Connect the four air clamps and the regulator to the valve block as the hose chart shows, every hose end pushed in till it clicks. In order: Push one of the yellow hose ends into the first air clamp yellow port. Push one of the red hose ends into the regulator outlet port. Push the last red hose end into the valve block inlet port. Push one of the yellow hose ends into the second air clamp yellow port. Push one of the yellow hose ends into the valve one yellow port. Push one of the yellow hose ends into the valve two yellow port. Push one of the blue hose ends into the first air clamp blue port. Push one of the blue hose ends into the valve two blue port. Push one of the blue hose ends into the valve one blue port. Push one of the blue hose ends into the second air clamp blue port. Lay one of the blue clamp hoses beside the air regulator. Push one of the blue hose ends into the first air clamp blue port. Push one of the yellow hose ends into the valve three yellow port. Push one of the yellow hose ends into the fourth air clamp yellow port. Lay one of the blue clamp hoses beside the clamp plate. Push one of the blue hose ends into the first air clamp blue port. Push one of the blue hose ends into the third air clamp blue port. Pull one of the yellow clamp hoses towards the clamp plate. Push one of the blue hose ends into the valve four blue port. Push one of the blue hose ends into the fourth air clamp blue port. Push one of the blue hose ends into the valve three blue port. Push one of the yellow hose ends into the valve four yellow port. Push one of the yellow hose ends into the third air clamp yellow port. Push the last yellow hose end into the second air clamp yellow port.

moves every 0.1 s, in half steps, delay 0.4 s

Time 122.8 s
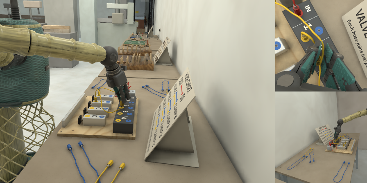C519 R488591503529592528569500428012e376512418

R502528504493500507500
R499526502500500500500
R498524499509500494500
R496524495512500491500
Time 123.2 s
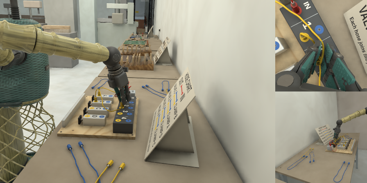C519 R489593503524595522569500427012e382508422

R496522495513500489500
R496520495513500489500
R496520495512500491500
R496520495512500491500
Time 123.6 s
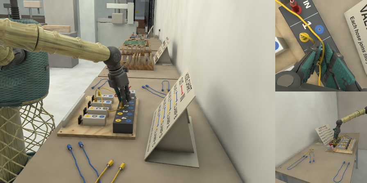C519 R489594503526594523569499428012e382508421

R497520498510500495500
R500516500501500503500
R502510504493500512500
R504506505490500513500
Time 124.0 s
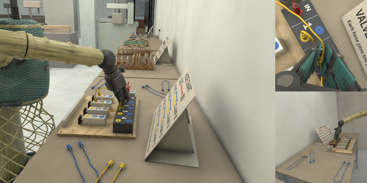C519 R488593502534588532569499428012e373516415

R504502505493500507500
R501500503
hold
hold
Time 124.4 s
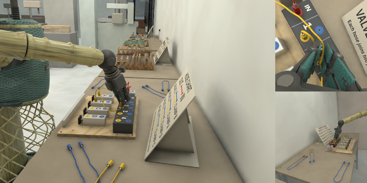C519 R488593503531590530569500428012e374515416

R500498500
R500496500
Re500502500
hold
hold
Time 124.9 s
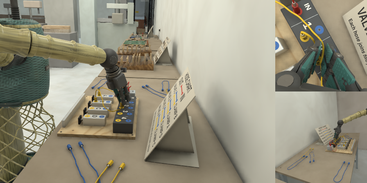C519 R488593503529591528569500428012e377512418

hold
R499486502
R501476503
R504472505496500502500
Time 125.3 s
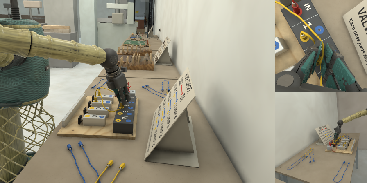C519 R488593503529591528569500428012e377512418

R506478509
R505486508498500503500
hold
R500498500
